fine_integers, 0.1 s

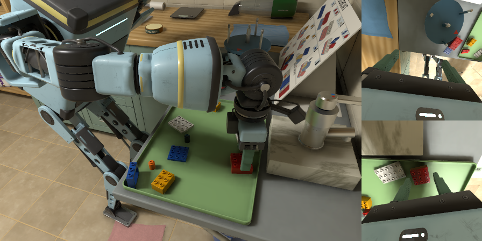R 672 -243 49, 0 0 -100, 33 -94 0, 57. L 483 294 301, 0 0 -100, 0 -100 0, 110. Camera 717 -649 475, -34 69 -63, 91 40 -5
67192,-24310,4935,-30944,-5251,42,5731,48260,29411,30062,-31414,-9,-9,11000

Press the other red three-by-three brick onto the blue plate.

67175,-24308,4824,-30958,-5232,28,5731,48259,29382,30063,-31414,-8,-8,11000
